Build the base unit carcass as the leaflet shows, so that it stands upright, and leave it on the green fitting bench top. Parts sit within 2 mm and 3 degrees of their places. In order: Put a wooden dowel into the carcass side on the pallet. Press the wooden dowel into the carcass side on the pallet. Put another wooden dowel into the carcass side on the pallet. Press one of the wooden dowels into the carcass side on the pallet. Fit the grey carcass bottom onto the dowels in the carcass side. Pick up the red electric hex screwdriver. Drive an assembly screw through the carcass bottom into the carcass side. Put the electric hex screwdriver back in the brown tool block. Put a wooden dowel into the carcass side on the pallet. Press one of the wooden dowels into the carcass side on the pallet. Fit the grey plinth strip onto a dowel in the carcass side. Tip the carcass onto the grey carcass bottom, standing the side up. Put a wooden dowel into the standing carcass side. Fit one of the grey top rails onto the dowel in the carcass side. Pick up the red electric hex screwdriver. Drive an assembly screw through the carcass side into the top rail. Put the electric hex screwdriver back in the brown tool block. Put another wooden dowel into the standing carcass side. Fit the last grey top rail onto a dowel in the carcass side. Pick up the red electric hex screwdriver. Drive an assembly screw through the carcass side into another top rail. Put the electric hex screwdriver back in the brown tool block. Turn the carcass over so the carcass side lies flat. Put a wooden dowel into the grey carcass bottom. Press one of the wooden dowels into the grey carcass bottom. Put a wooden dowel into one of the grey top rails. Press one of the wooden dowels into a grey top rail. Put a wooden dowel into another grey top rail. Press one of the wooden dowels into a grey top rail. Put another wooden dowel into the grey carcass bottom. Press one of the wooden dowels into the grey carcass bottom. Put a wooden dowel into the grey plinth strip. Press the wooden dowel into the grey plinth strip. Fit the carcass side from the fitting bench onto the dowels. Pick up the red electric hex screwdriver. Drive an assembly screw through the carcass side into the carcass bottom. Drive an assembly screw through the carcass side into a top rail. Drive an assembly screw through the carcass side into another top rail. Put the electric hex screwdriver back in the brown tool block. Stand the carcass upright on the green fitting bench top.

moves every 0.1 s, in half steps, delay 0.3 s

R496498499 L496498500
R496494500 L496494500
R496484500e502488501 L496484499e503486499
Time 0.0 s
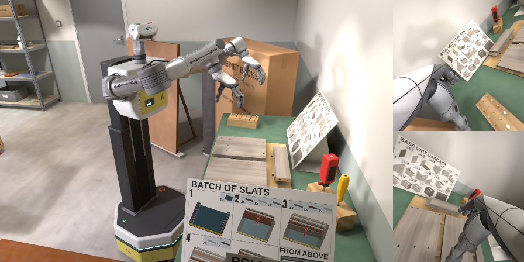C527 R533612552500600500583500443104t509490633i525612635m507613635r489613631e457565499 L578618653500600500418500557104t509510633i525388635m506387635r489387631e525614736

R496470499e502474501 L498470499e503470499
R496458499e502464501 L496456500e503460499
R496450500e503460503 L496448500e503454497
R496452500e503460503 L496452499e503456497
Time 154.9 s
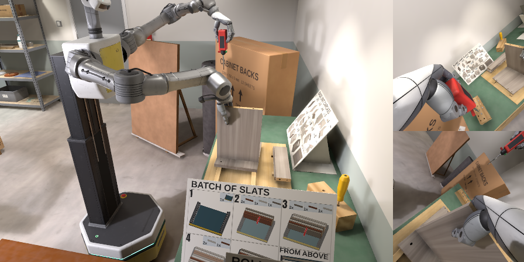C527 R529628538525597499506500600009t517539633i524566635m505563635r489561630e438567482 L535557647499600496408501538035t514476634i525425635m507425635r489435630e457527729

Rt498546472 Lt501449477
Rt500545474i496470485 Lt501449477
R494496498t497523490i498485494m501493497r500498499 Lt501449477
R495496496500500500500t500499500i500499500m500499500r500500499e508498507 Lt501449477
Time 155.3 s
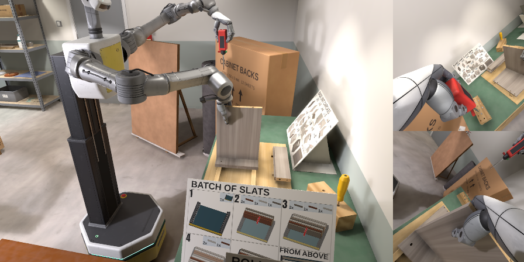C527 R529628539525597500502500600009t517539633i525566635m505563635r489561631e438567482 L534557648499600496408501538035t514476634i525425635m507425635r489435630e457527729

R496496494i500501500m500501500r500501500e508498507 Lt501449477
Re508502507 Lt501449477
Rt500500499i500501499m500501499r500501500 Lt501449477
Rm500501499r500502500 Lt501449477
Rt499495500i500504500m500505500r500506500 Lt501449477
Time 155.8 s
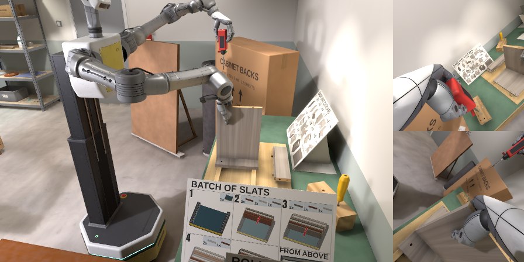C527 R529628538525597500502500600014t516536634i524568636m505565636r489563631e438566482 L534557648499600496408501538035t514476634i525425635m507425635r489435630e457527729

Rt498490501i500509500m500509500r500510500 Lt501449477
Rt498489501i500512500m501511500r500512500 Lt501449477
Rt498490501m501509500r500510500 Lt501449477
Rt499495500i500503500m501504500r500506500 Lt501449477
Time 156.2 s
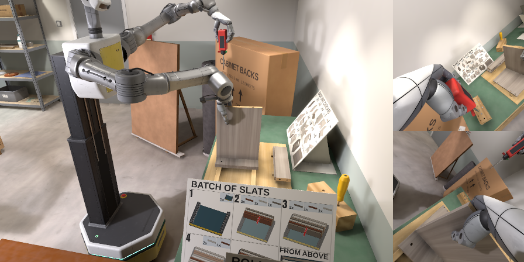C527 R529628538524597500502500600023t516532634i524572635m505570636r489569631e438566482 L534557648499600496408501538035t514476634i525425635m507425635r489435630e457527729

Ri500499500 Lt501449477
Ri500498500 Lt501449477
Lt501449477
Lt501449477
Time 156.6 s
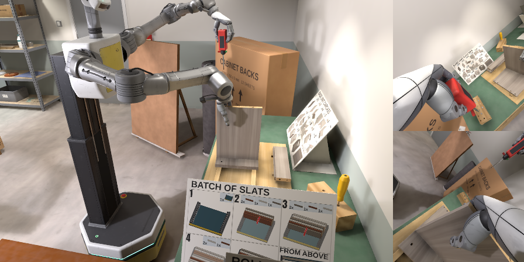C527 R529628538524597500502500600039t514523634i524579635m506579635r488579631e438566482 L534557648499600496408501538035t514476634i525425635m507425635r489435630e457527729

Lt500449477
R496498500 Lt500449477
Lt500449477
Lt500449477
Lt500449477
Lt500449477
Lt500449477
R492480499 Lt500449477
R485456501 Lt500449477
R481436499 Lt500449477
R479430498502502501500e492462493 Lt500449477
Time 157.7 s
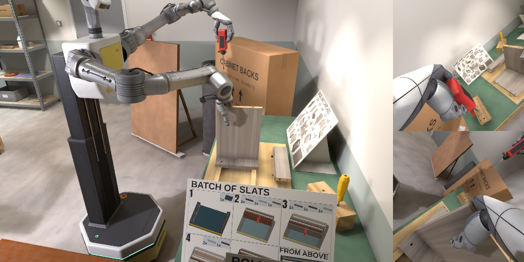C527 R528627538524597500502500600039t514523634i524579635m506578635r488579631e438566481 L534557648499600496408501538036t514476634i525425635m507425635r489435630e457527729

R481432495501514503500 Lt500449477
R484434492502528507500 Lt500449477
R485444488503536510500 Lt500449477
R486454482503542510500 Lt500449477
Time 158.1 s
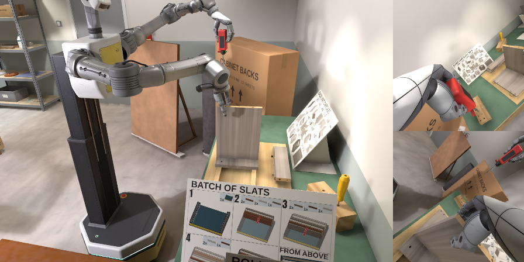C527 R525613538524597499507500600039t514523634i524579635m507578635r488579631e434557478 L534557648499600496408501538036t514476634i525425635m507425635r489435630e457527729

R482464476503546510500 Lt500449477m499517494
R477472470503546510500e472464485 Lt500449477
R476480467503544510500 Lt500449477
R475486465503544510500 Lt500449477
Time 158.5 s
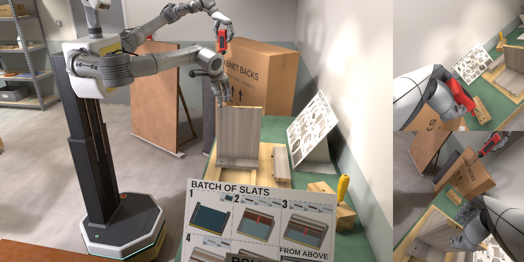C527 R522602534515599494537500593039t514523634i524579635m507578635r488579631e428548474 L534557648499600496408501538036t514476634i525425635m507425635r489435630e457527729

R475488465503546510500 Lt500449477
R475490465503546510500 Lt500449477
R473490464503546510500 Lt500449477
R474488462503546510500 Lt500449477
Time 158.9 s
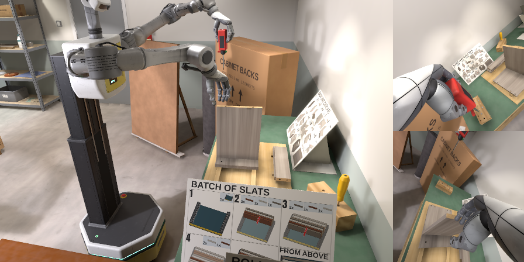C527 R517599526505600493567502574039t514523634i524579635m507578635r488579631e420542470 L534557648499600496408501538036t514476634i525425635m506425635r489435630e457527729

R474488462503544510500 Lt500449477
R475490465503544510500e481482495 Lt500449477
R475490465503546510500 Lt500449477
R474488462503546510500 Lt500449477
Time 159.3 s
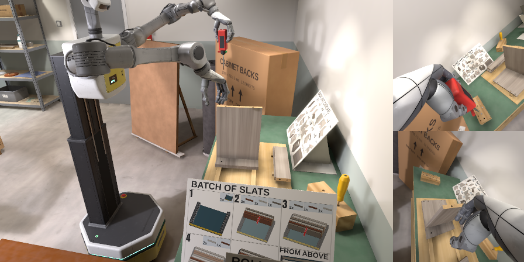C527 R511597518496600495588506547039t514523634i524579635m507578635r488579631e413539466 L534557647499600496408501538036t514476634i525425635m506425635r489435630e457527729

R475488465503542510500 Lt500449477
R477488465501540509500 Lt500449477
R482492474501532509500 Lt500449477
R486494482500522506500 Lt500449477
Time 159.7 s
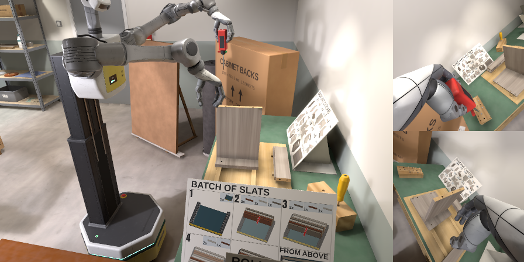C527 R506595510487599501598512515039t514523634i524579635m507578635r488579631e407535465 L534557648499600496408501538036t514476634i525425635m506425635r489435630e457527729

R491496490499512502500 Lt500449477
R494498498500504500500 Lt500449477
Lt500449477
Lt500449477
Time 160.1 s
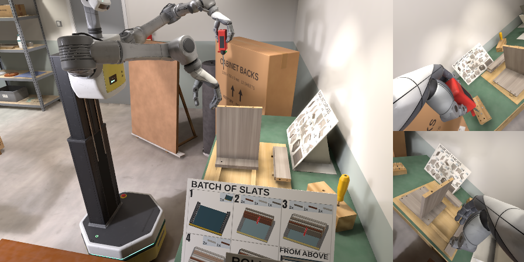C527 R503594505484599504599516497039t514523634i524579635m507578635r488579631e405534464 L534557647499600496408501538036t514476634i525425635m506425635r489435630e457527729

Lt500449477
Lt500449477
Lt500449477m500517494 B500500499
Lt500449477 B504500494
Lt500449477 B512499486
Lt500449477 B519497478
L507500494500500500500t500449477 B525496470
Lt500449477 B531495462
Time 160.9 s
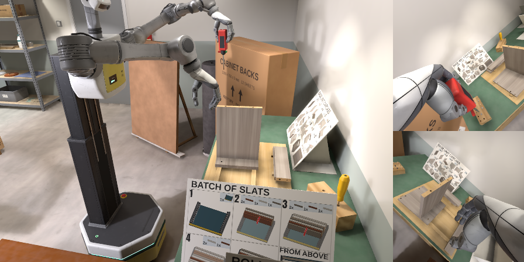C527 R502594504484599504599516495039t514523634i524579635m507578635r488579631e405534463 L535557645500600496408501539036t514476634i525425635m507425635r489435630e462527726

Lt500449477 B537494455
L493494497t500449477 B542493450
Lt500449477 B545492445
Lt500449477 B547492442
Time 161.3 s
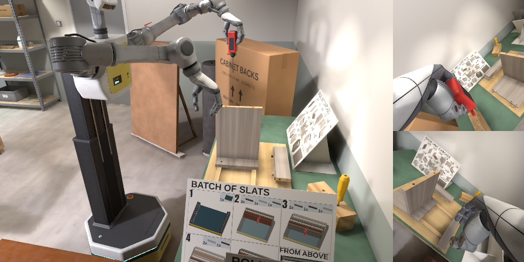C527 R503594485484599506597517485039t514523634i524579635m507578635r488579631e400534453 L550557622499600496413501549036t514476634i525425635m507425635r489435630e487528708

Lt500449477 B549492440
Lt500449477 B550491439
Lt500449477 B549491439
Lt500449477 B548491441
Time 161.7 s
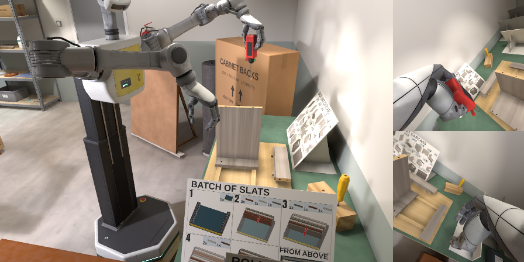C527 R498594454485599508594517469039t514523634i524579635m507578635r488579631e391534440 L568557581498600496422501563036t514476634i525425635m507425635r489435630e521528676

Lt500449477 B545492445
Lt500449477 B542493449
Lt500449477 B537494454
Lt500449477 B532495461
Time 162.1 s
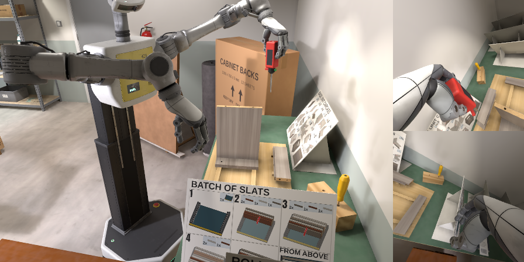C527 R486594422487599511586517452039t514523634i524579635m507578635r488579631e379534429 L579557534498600496435501576036t514476634i525425635m507425635r489435630e549527638

Lt500449477 B526496469
Lt500449477 B519497477
Lt500449477 B512498485
Lt500449477 B505499493
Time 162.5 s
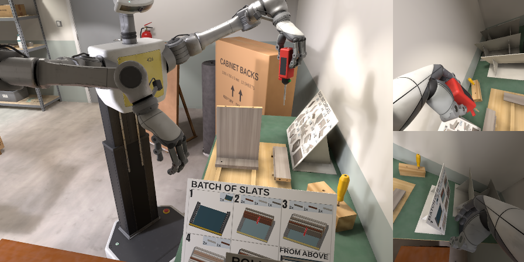C527 R474594400489599513579517441039t514523634i524579635m507578635r488579631e369534422 L581557500497600497446501584036t514476634i525425635m507425635r489435630e564527609

Lt500449477
Lt500449477
Lt500449477
Lt500449477
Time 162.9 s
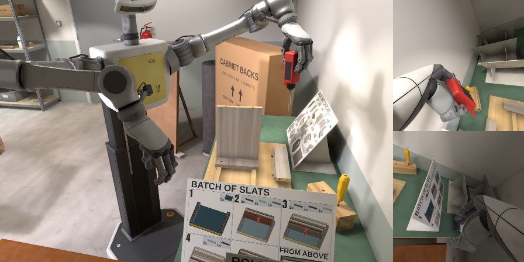C527 R470594395489599513577517438039t514523634i524579635m507578635r488579631e367534421 L580557490497600497449501586036t514476634i525425635m507425635r489435630e567527602

Lt500449477
Lt500449477
Lt500449477
Lt500449477
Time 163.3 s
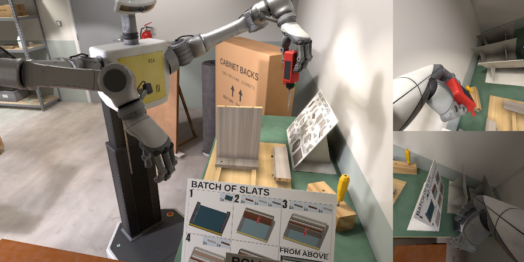C527 R470594395489599513577517438039t514523634i524579635m507578635r488579631e368534421 L580557490497600497449501586036t514476634i525425635m507425635r489435630e567528602

Lt500449477
L499498502500498500500t500449477
L510518491500488500500t500449477
L523540479500476500500t500449477
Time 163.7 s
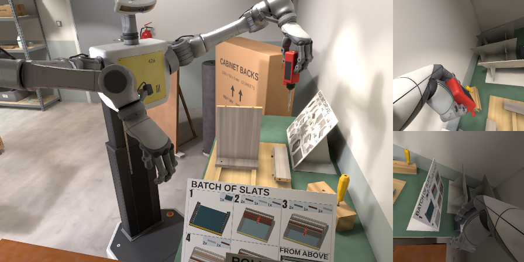C527 R470594395489599513577517438039t514523634i524579635m507578635r488579631e367534421 L580557490497600497449501586036t514476634i525425635m507425635r489435630e567527602

L536560469500464500500t500449477
L542574463500454500500t500449477
L543578461501450498500t500449477
L543578461501450498500t500449477
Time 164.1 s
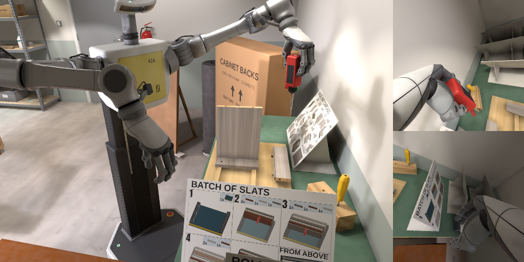C527 R470594395489599513577517438039t514523634i524579635m507578635r488579631e367534421 L584563487497600497438501579036t514476634i525425635m507425635r489435630e569530597

L543580461499452497500t500449477e508536424
L545580462499452497500t500449477e503536420
L545580462499450497500t500449477e500542412
L545580462501450498500t500449477e494546405
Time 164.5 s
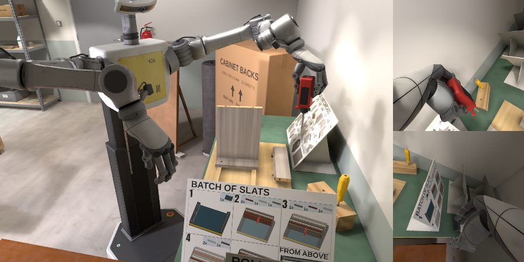C527 R470594395489599513577517438039t514523634i524579635m507578635r488579631e367534421 L595581478498600497414500550036t514476634i525425635m507425635r489435630e572538582

L545580462501450498500t500449477
L543578461499450497500t500449477
L537574465499456497500t500449477
L532568474499466497500t500449477
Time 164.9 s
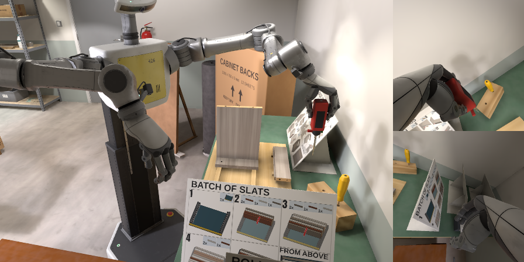C527 R470594395489599513577517438039t514523634i524579635m507578635r488579631e367534421 L605600469500600497401500515036t514476634i525425635m507425635r489435630e571547563

L521556485499476497500t500449477
L508548495501488498500t500449477e485532462
L502538501501496498500t500449477e490524475
L499534504t500449477e492522482
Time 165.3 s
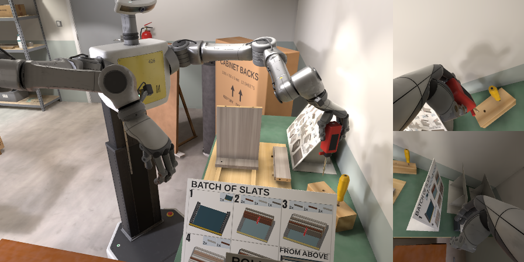C527 R470594395489599513577517438039t514523634i524579635m507578635r488579631e367534421 L614616462501600497401500485036t514476634i525425635m507425635r489435630e566558548

L497520503t500449477
Lt500449477
Lt500449477
Lt500449477
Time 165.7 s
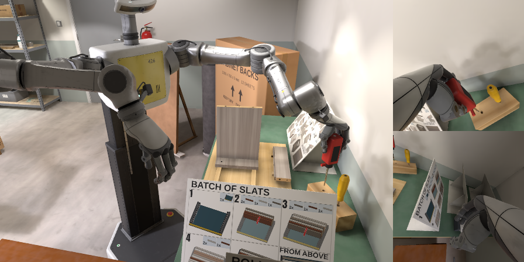C527 R470594395489599513577516438039t514523634i524579635m507578635r488579631e367534421 L615625461501600497402501482036t514476634i525425635m507425635r489435630e565562545

Lt500449477
L499496504t500449477
L500496504t500449477
Lt500449477
Lt500449477
Lt500449477
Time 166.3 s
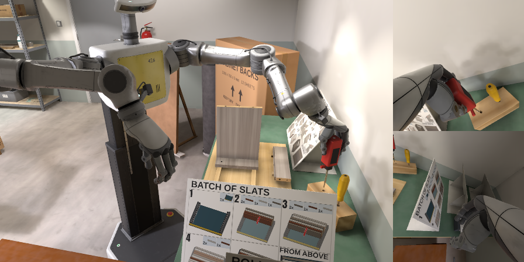C527 R470594395489599513577517438039t514523634i524579635m507578635r488579631e367534421 L615626461502600497402501482036t514476634i525425635m507425635r489435630e565562545

Lt500449477
Lt500449477
L499498504498500499500t500449477
L499502502t500449477
L499504502497500501500t500449477
L497504501t500449477
L499504504498500499500t500449477
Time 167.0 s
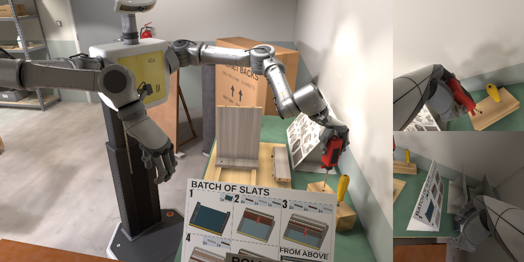C527 R470594395489599513577517438039t514523634i524579635m507578635r488579631e367534421 L615626461502600496402501482036t514476634i525425635m507425635r489435630e565562546

L499504504t500449477
L499504504t500449477
L497504503t500449477
L497504503t500449477
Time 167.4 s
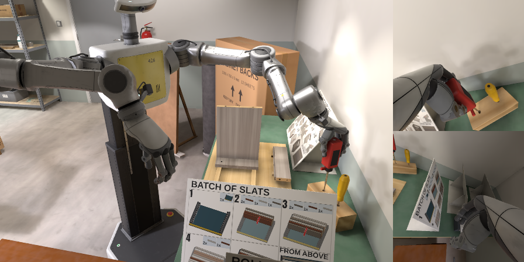C527 R470594395489599513577517438039t514523634i524579635m507578635r488579631e367534421 L615628461502600495402501482036t514476634i525425635m507425635r489435630e566563546

L499506502t500449477
L499506504t500449477r500501500
L499496504t500449477
Lt500449477
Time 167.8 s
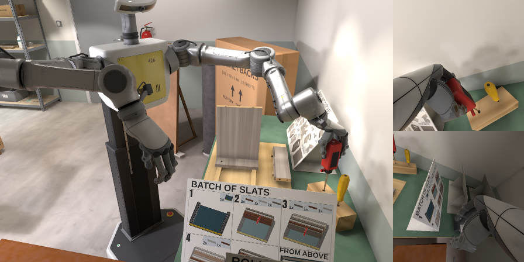C527 R470594395489599513577517438039t514523634i524579635m507578635r488579631e367534421 L615629461502600495402501482036t514476634i525425635m507425635r489435630e565564546

Lt500449477r501498500
Lt500449477
Lt500449477r501499500
Lt500449477r500503499
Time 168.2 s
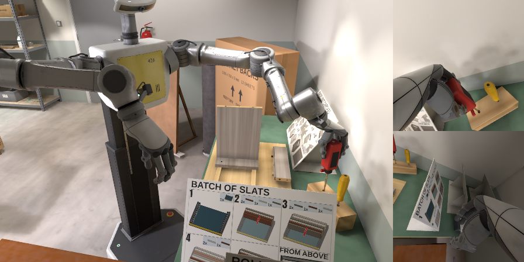C527 R470594395489599513577517438039t514523634i524579635m507578635r488579631e367534421 L615629461502600495402501482036t514476634i525425635m507425635r489436630e565564546

L499494504t500449477
L499488504t500449477r500502499
L497480503t500449477r501500500
L497478503t500449477
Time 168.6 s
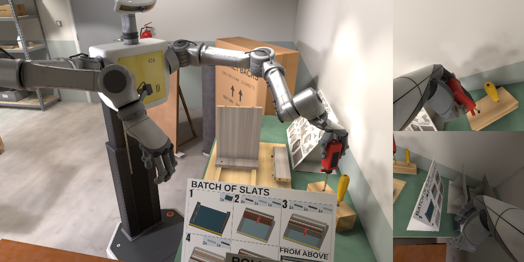C527 R470594395489599513577517438039t514523634i524579635m507578635r488579631e367534421 L615629461502600495402501482036t514476634i525425635m507425635r489436630e565564546

L497482503t500449477r501501500
L497488503t500449477
Lt500449477r501500500
Lt500449477r500499500
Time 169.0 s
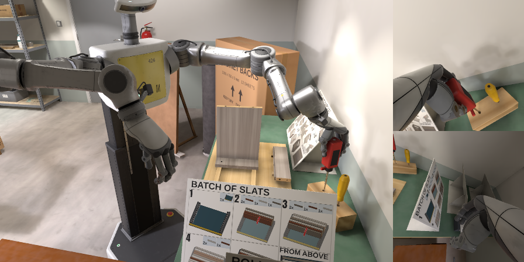C527 R470594395489599513577517438039t514523634i524579635m507578635r488579631e367534421 L615626461502600495402501482036t514476634i525425635m507425635r490436630e566563546

Lt500449477
Lt500449477
L500500504499500502500t500449477r501502499
L502504505t500449477
L501506503499500502500t500449477
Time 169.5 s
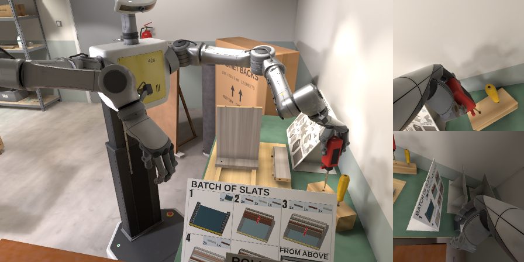C527 R470594395489599513577517438039t514523634i524579635m507578635r488579631e367534421 L615626461502600495402501482036t514476634i525425635m507425635r489435630e566562546

L499506502t500449477
L499506504t500449477
L499504504t500449477
L499504504t500449477
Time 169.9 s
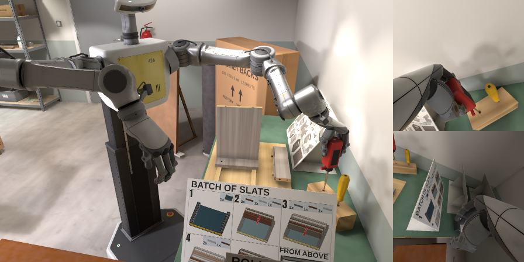C527 R470594395489599513577517438039t514523634i524579635m507578635r488579631e367534421 L615628461500600495402499482036t514476634i525425635m507425635r490436629e565564546

L499506504t500449477
L497508503t500449477
L497508503t500449477
Lt500449477
